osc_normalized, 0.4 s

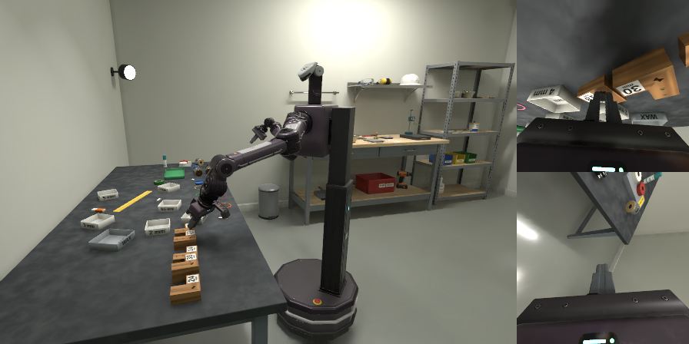R 651 -329 1049, 68 10 -73, 73 -3 68, 0. L 257 779 897, 56 2 -83, -2 100 1, 9. Base. Camera -453 1518 1359, 48 -84 -25, -87 -49 0

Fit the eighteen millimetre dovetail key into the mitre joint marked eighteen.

[0.000, 0.000, 0.000, 0.000, 0.000, 0.000, 1.00, -0.001, -0.002, -0.026, 0.000, 0.000, 0.000, 1.00, 0.000, 0.000, 0.000]
